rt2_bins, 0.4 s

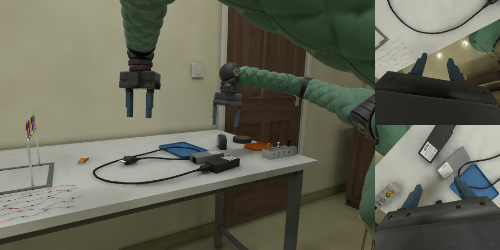R 560 -399 152, 4 23 -97, 97 24 10, 80. L 787 -60 224, 1 12 -99, -100 6 0, 50. Camera 488 599 314, 22 -96 -17, -97 -23 0

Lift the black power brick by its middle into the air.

0 124 153 112 136 133 75 70 119 93 117 133 129 188 139
